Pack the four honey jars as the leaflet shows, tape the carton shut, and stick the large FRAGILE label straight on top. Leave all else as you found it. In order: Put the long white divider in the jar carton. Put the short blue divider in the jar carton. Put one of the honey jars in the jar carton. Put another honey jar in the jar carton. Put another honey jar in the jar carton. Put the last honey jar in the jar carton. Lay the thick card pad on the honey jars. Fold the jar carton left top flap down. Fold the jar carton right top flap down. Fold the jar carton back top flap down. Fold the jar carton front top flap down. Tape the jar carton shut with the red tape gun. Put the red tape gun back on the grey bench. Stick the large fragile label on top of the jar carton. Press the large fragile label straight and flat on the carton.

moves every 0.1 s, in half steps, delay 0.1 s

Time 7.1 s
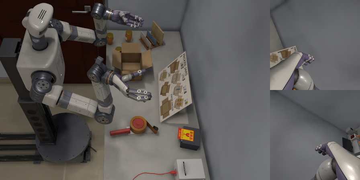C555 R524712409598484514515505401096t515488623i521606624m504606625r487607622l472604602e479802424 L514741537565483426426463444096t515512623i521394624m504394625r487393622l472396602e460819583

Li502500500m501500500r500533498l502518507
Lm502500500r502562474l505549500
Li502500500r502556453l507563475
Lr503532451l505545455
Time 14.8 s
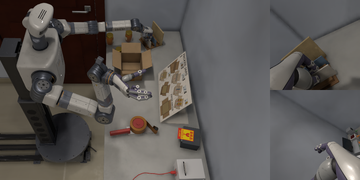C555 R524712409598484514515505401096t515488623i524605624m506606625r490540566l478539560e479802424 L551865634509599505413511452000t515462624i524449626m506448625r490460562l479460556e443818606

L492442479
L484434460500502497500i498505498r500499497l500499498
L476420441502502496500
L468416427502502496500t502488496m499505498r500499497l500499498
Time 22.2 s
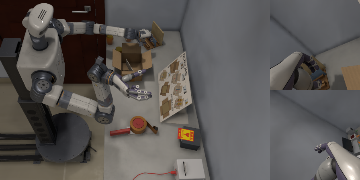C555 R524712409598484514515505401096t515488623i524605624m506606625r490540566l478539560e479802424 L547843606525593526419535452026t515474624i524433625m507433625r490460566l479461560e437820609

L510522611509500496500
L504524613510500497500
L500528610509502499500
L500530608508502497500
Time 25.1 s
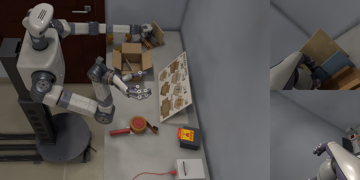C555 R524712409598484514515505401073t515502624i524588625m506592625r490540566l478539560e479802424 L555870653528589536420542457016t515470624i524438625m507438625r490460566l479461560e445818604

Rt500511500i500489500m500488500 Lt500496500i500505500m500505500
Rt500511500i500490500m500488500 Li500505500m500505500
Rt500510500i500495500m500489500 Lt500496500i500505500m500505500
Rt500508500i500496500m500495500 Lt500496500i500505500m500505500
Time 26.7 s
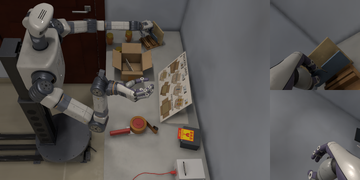C555 R529728420588484544543491410030t515524624i524569625m506569625r490540566l479539560e469821420 L555859651530589534421543457000t515463624i523448625m506449624r491460559l479460554e440816610

R522564538484462494500 L485442410477508482500
R522564538484462494500 L485440403475508481500r499499498l500499498
R523564540484462494500e446538458 L485442403475508481500
R523564540484464494500e447528452 L485442403476510480500
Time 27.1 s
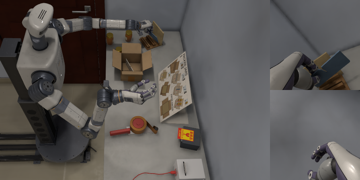C555 R533740428573487567564480426030t515524624i524569625m506569625r490540566l479539560e458832415 L553848635540589521424545454000t515462624i523448625m506449624r490459557l479459552e431816615

R524566542484462494500e451518449 L486442400475510478500t500490497m500504499r500498499
R523564540484462494500 L485442403473508480500
R525564539485462493500 L485444403475508481500
R526564540485462493500 L487444402476510480500
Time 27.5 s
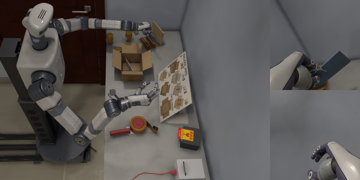C555 R537754438551494586580469449030t515524624i524569625m506569625r490540566l479539560e448836404 L550835613555584501428548450000t515462624i523448625m507449625r490457556l478458551e425819617

R527564542484462494500 L487444402476510480500e493518493
R524564542484464494500 L487444402476510480500e496520488
R526562543484464494500 L486446400475508481500e501526480
R524562544484462494500 L486454400475508481500e504536470
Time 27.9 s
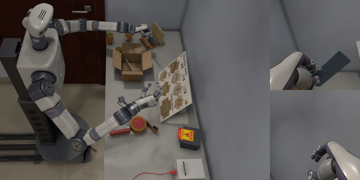C555 R541766445531501595588462471030t515524624i524569625m506569625r490540566l479539560e447834399 L548825596564576487431549447000t515462624i523448625m507449625r490457556l478458551e424822615

R525562546484462494500 L485462396475508478500e505544462
R524562544484462494500 L487472394476508480500
R525560546484462494500 L485478393476510480500
R524562544483462493500 L486486390475510478500
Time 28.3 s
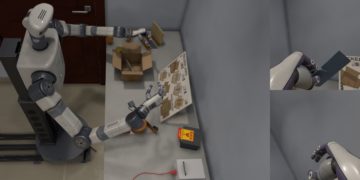C555 R545778454507510599590457498030t515524624i524569625m506569625r490540566l479539560e453832403 L545816575572564472434549443000t515462624i523448625m507449625r490457556l478458551e425830608

R525562546483464493500 L485496388475510478500
R527562545483464493500 L485502386476508480500e495564410
R525562546484464494500 L485502386476508480500e494560404
R525562546484464494500 L484504384476508480500e488558396
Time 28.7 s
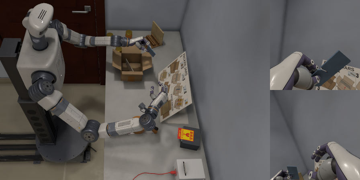C555 R549792464480522595584454529030t515524624i524569625m506569625r490540566l479539560e465823413 L542814550578545457438548438000t515462624i523448625m507449625r490457556l478458551e425845588

R522560545484464494500 L486504387476508480500e483554389
R520552542484466494500 L487504394477508482500e480544392
R511548544485472496500 L487506399478508483500e482532405
R497544551490482497500 L487506394477508482500t499490496i500503499m499505497e485522420
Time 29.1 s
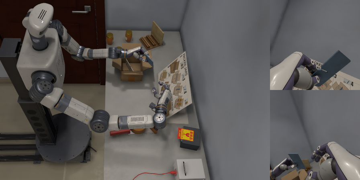C555 R552802471461531587574455550030t515524624i524569625m506569625r490540566l479539560e474812420 L540814531580530448440546434000t515462624i523448625m507449625r490457556l478458551e422852572

R485538552 L486506390476508480500e489516425
R487524534 L484506384476510480500e489512422
R494508512 L487504392479508481500e490508424
L491502428486506488500e496504449
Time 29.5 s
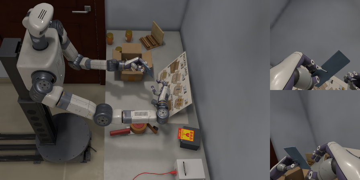C555 R550810480455535582569456557030t515524624i524569625m506569625r490540566l479539560e476810425 L537814507579509439442542430000t514462624i524448625m506449625r490457556l478458551e419856553

L496500471e498502480
hold
L501500504
hold
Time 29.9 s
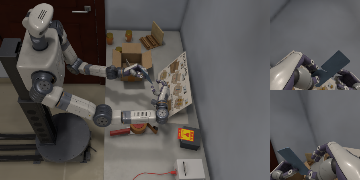C555 R550810480455536582569456557030t515524624i524569625m506569625r490540566l479539560e476810425 L536814500578503438442541429000t514462624i524448625m506449625r490457556l478458551e419857550

R494506509498498504500
R484512526493494507500
R476518539493492507500
R476518542496494505500
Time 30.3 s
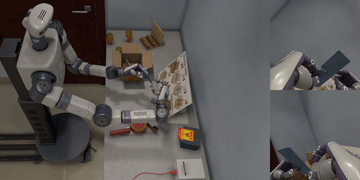C555 R549811482453536581570459559030t515524624i524569625m506569625r490540566l479539560e476811426 L536814500578503438442542430000t514462624i524448625m506449625r490457556l478458551e419857550

R476518539
R477516536e483532500
R482512527e486524498
hold
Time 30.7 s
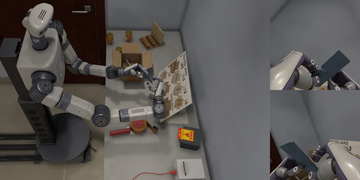C555 R544814490450536579569461561030t515524624i524569625m506569625r490540566l479539560e473817428 L536814500578503438442541430000t514462624i524448625m506449625r490457556l478458551e419857550

R498502504
R500500500498500501500
hold
hold
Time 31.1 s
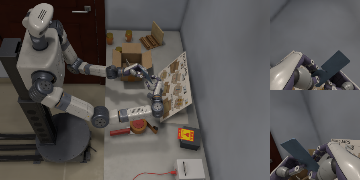C555 R543815491450536579569462562030t515524624i524569625m506569625r490540566l479539560e472819427 L536814500578503438442541430000t514462624i524448625m506449625r490457556l478458551e419857550

R500500500t500505500i500495500m500495500
Lm500504499
Rt500505500i500495500m500495500
Rt500504500i500495500m500495500
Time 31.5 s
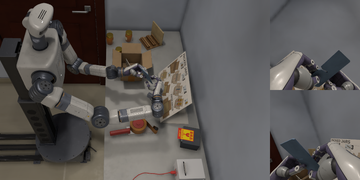C555 R543815491450536578569462562023t515527624i524566625m506566625r490540566l479539560e472818427 L536814500578503438442541430000t514462624i524448625m506449625r490457556l478458551e419857550

Rt500504500i500495500m500495500
Rt500504500i500495500m500495500
Rt500504500i500495500m500495500
Rt500504500i500495500m500495500
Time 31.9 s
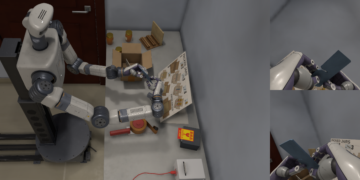C555 R543815491450536578569462562013t515532624i524560625m506560625r490540566l479539560e472818427 L536814500578503438442541430000t514462624i524448625m507449626r490457556l478458551e419857550

Rt500504500i500494500m500495500
Rt500504500i500494500m500495500
Rt500504500i500495500m500495500
Rt500505500i500497500 Lt500490497i499502499m499505497
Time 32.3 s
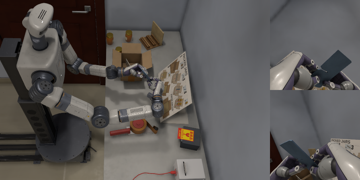C555 R543815491450536578569462562002t515537624i524554626m506554626r490540566l479539560e472818427 L536814500578503438442541430000t514462624i524448625m507448626r490457556l478458551e419857550

Rt500504499i499497499m500499499
Rt500508497i498496498m500497498r500500498l500500498
Rt501512495i498493497m500495496r500500497l500500497
Rt501511496l501500497
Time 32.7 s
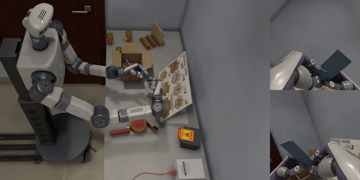C555 R543815491450536578569462562000t515538625i524553626m506553626r490540566l479539559e472818427 L536814500578503438442542430000t514462624i523448625m506449625r490457556l478458551e419857550

Rt501511496i498492497m500494497r500500497l501500497
Rr500500497
Rl500500498
Rr500500497l500500498
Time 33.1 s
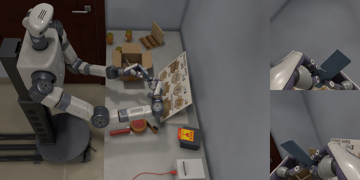C555 R543815491450536578569462562000t515538624i524552626m507552625r490540562l479539556e472818427 L536814500578503438442542430000t514462624i523448625m506449625r490457556l478458551e419857550

hold
Rr500501497l500501498
Lt500495499i500501500m500502499
Lt500501500i500499500m500499500
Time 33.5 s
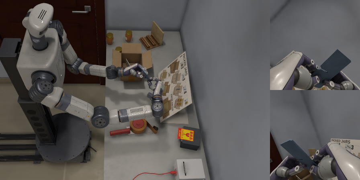C555 R543815491450536579569462562000t515538624i524552626m507552625r490540559l479540553e472818427 L536814500578503438442541430000t514462624i523448625m506449625r490457556l478458551e419857550

Rt501512496r500501498l500501498 Lt500502500i500498500m500498500
Lt500504500i500495500m500496500
Lt500512500i500487500m500486500r500502502l500501502
Rr499501499l500501499 Lt501526499i500481500m500477500r500501504l500501503
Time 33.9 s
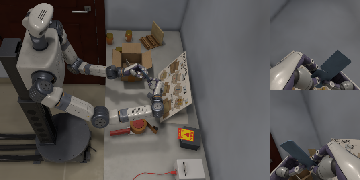C555 R543815491450536579569462562000t515538624i524552626m507552625r490541556l478541551e472818427 L536814500578503438442541430006t514466624i523445625m506445625r490457556l478458551e419857550

Lt501529499i500477500m500474500r500502507l501503504
Lt500517500i500480500m500480500l501501505
Li500487500r500500504l500500503
Lt500499501r500500502l500500503
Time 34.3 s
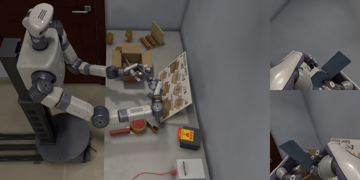C555 R543815491450536578569462562000t515538624i524552626m507552625r490542556l478542551e472818427 L536814500578503438442541430060t515493624i523419625m506417626r490459562l479461556e419857550

Lr500500502
Ll500500502
L490500510r500500502l500500502e495500518
L472498522r500501501e487502548
L453498541r500501501e477500578
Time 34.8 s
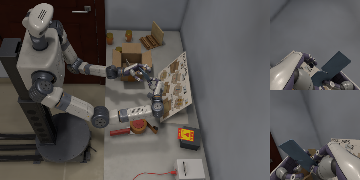C555 R543815491450536578569462562000t515538624i524552626m507552625r490542556l478542551e472818427 L536814501578503438442541430061t515492625i523416625m506415625r490459565l478461559e419857551

Rt502512496i499494498r500501500 L438498554e461500584
R498500504497498495500 L447492564507498503500e469492591
R499500508494496487500 L468488569516498508500e495478604
R499500513487492478500 L496480574528496515500
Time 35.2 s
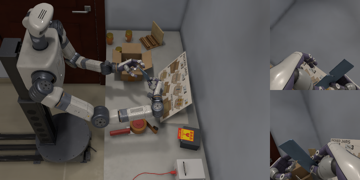C555 R543815491450537578569462562000t516538624i524552626m507552625r490543556l478542551e472818427 L526814510579505438443542430061t515492625i523416625m506415625r490460566l478461560e413857566

R498502518482490471500 L515480577533496519500
R498502521480488468500 L524478579535494519500
R496502522480488468500 L524478576535494519500e548426603
R496500522479488466500 L523478574537494521500e544420596
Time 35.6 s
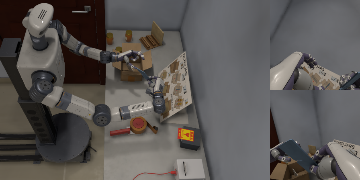C555 R543816494453553570557458570000t516538624i525552626m507552625r490543556l478542551e475815428 L527811525579525444440549437061t515492625i523416625m506415625r490460566l478461560e419847588

R496500522479488466500 L523478574535494522500e538416588
R496502522479488466500 L526480575534494520500e530418574
R493502522480488468500 L526480575534494520500e527420566
R493502522480488468500 L526480575535494519500e523422557
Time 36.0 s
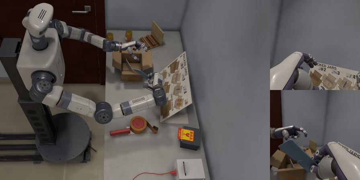C555 R542817499464574556540458582000t516538624i525552626m507552625r490543556l478542551e477810430 L532807542575550457434555448061t515492625i523416625m506415625r490460566l478461560e428828608

R493502522480488468500 L525480573535494519500
R495502523479488466500 L525478573535494519500
R495504523477488467500 L525480573535494522500
R495504523480488468500 L526480575535494522500
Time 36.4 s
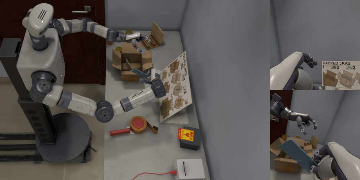C555 R542818502478588542524463590000t516538624i525552626m507552625r490543556l478542551e478808431 L537804557569568474429557459061t515492625i523416625m506415625r490460566l478461560e432814616

R493504522480488468500 L526482572534494520500
R493504522480488468500 L520484557528496515500
R493502522479488466500 L510492527
R492504523479488466500
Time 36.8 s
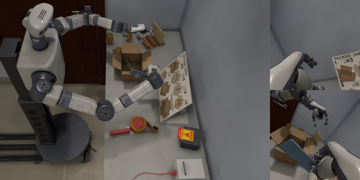C555 R541819506495596528509473596000t516538624i525552626m507552625r490543556l478542551e478807432 L541801570561579491423555468061t515492625i523416625m506415625r490460566l478461560e434806619

R492506523480488468500 L500500500
R492506523480488468500
R493506522480488468500
R493506522479488466500
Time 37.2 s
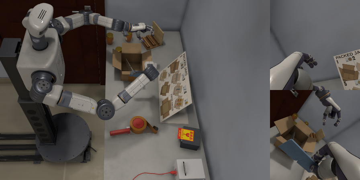C555 R541820510512598516498484599000t516538624i525552626m507552625r490543556l478542551e479807432 L541801570561579492423555468061t515492625i523416625m506415625r490460566l478461560e434806619

R492508520480488468500
R494506516484490474500t503512496
hold
hold
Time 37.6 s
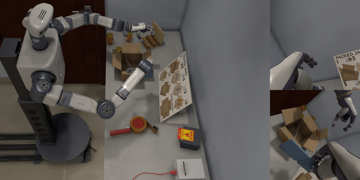C555 R540822513532595505488499599000t516538624i525552626m507552625r490543556l478542551e479806433 L541801570561579492423556468061t515492625i523416625m506415625r490460566l478461560e434807619

R500500500
hold
B500500502
B500500510
B500500526
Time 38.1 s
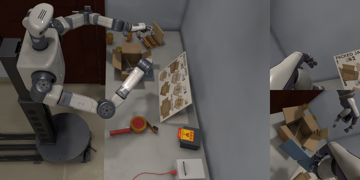C555 R540822514534594504488500599000t516538624i525552626m507552625r490543556l478542551e479806433 L541801571561579492423556468061t515492625i523416625m506415625r490460566l478461560e434807619

B500500544
B500500558
B500500566
B501500569
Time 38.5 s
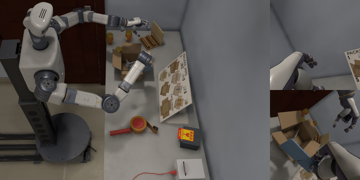C555 R537822531533594508477500597000t516538624i525552626m507552625r490543556l478542551e485806445 L531801588561579499427556460061t515492625i523416625m506415625r490460566l478461560e420807624

B501500567
B500500558
B500500546
B500500530
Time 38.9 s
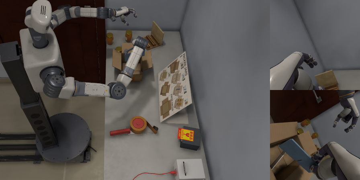C555 R527822561531594514459500591000t516538624i525552626m507552625r490543556l478542551e493806466 L511801615561579510436556447061t515492625i523416625m506415625r490460566l478461560e394807630

hold
hold
hold
hold
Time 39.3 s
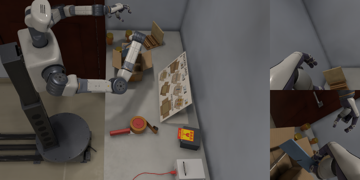C555 R523822568530594515454500589000t516538624i525552626m507552625r490543556l478542551e494806472 L504801622560579513439556443061t515492625i523416625m506415625r490460566l478461560e387807630

hold
R498506501
R503538498499502506500
R507574493500506510500
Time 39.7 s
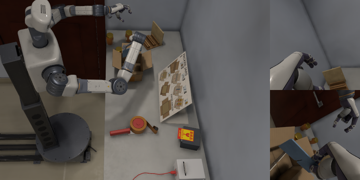C555 R523822568530594516454500589000t516538624i525552626m507552625r490543556l478542551e494806471 L504801622560579513439556443061t515492625i523416625m506415625r490460566l478461560e387807630

R507592493
R505582497
R500548500500500500500
R500520500
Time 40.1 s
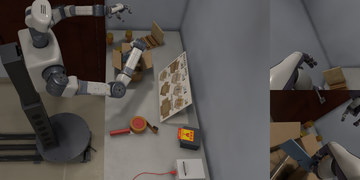C555 R524837567526595515457498590000t516538624i525552626m507552625r490543556l478542551e491813470 L504801621560579513439555443061t515492625i523416625m506415625r490460566l478461560e387807630

hold
R500500500
hold
R497510500
R496530498
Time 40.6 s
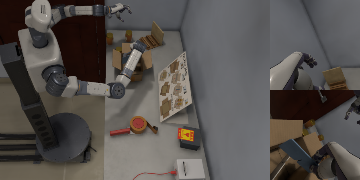C555 R524839567526595515457498590000t516538624i525552626m507552625r490543556l478542551e491814469 L504801621560579513439556443061t515492625i523416625m506415625r490460566l478461560e387807630

R496552498
R499566498
R500570500
R500576500
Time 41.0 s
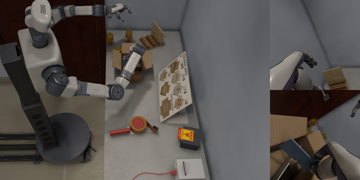C555 R524847567526595515457498590000t516538624i525552626m507552625r490543556l478542551e489818469 L504801621560579513439556443061t515492625i523416625m506415625r490460566l478461560e387807630

R500568500
R500550500
R500532500
R500524500
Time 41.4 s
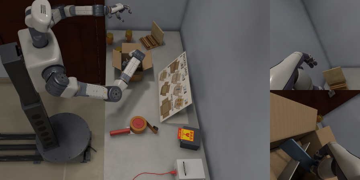C555 R524861567526596515457498590000t516538624i525552626m507552625r490543556l478542551e485823469 L504801622560579513439556443061t515492625i523416625m506415625r490460566l478461560e387807630

R500522500
R501524502
R502526503
R503528500
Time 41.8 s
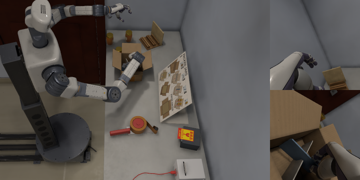C555 R524866567526595515456498590000t516538624i525552626m507552625r490543556l478542551e484824470 L504801621560579513439556443061t515492625i523416625m506415625r490460566l478461560e387807630

R502524499498506501500
R502516496500518500500
R502508496500528500500
R503504493499534498500
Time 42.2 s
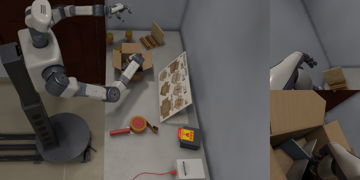C555 R524870567526596513461498592000t516538624i525552626m507552625r490543556l478542551e483826469 L504801622560579513439556443061t515492625i523416625m506415625r490460566l478461560e387807630

R501500494500536500500
R501500494500536500500
R503500493500538500500
R503500493500538500500
